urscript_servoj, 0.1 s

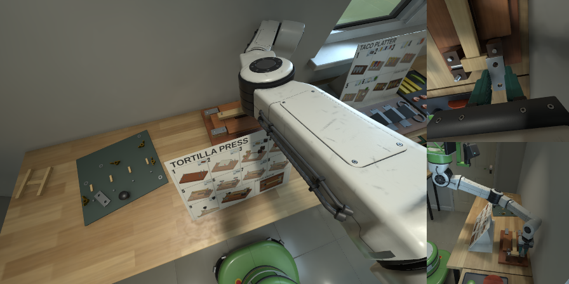R joints -8 73 83 46 -73 -83 52, 925 -213 138, 0 0 -100, 100 0 0, 27. Torso joints 578. Base. Head -17 63. Camera 503 176 619, 43 -13 -89, -29 -96 0
servoj([-0.1377, 1.2716, 1.4545, 0.8057, -1.2764, -1.4454, 0.9006])
rq_move(182)
set_torso([0.578])
set_base([0.000, 0.000, 0.0000])
set_head([-0.2994, 1.0996])

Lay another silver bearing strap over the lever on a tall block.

servoj([-0.1498, 1.2819, 1.4932, 0.8135, -1.3087, -1.4279, 0.8984])
rq_move(209)
set_head([-0.2976, 1.0996])
